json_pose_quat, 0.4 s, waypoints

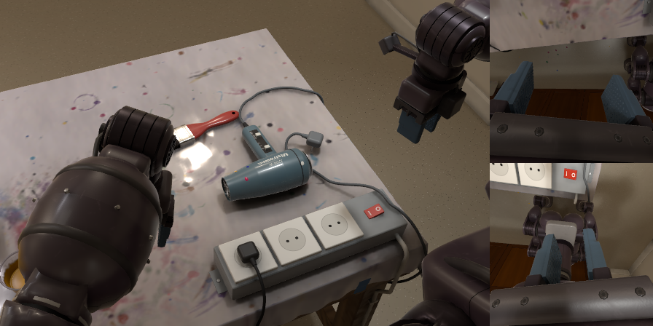R 505 -20 309, 0 0 -100, 31 -95 0, 29. L 510 452 278, 3 20 -98, -37 -91 -19, 84. Camera 46 494 936, 59 -28 -76, -40 -92 3
{"right": {"position": [0.505, -0.020, 0.309], "rotation": [0.000, 0.988, 0.155, -0.002], "gripper": 0.029}, "left": {"position": [0.510, 0.452, 0.278], "rotation": [0.100, -0.977, 0.187, 0.005], "gripper": 0.084}}

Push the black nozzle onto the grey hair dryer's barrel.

{"right": {"position": [0.569, -0.004, 0.241], "rotation": [0.002, 0.932, 0.363, 0.003], "gripper": 0.000}, "left": {"position": [0.569, 0.459, 0.223], "rotation": [0.222, -0.886, 0.403, 0.056]}}
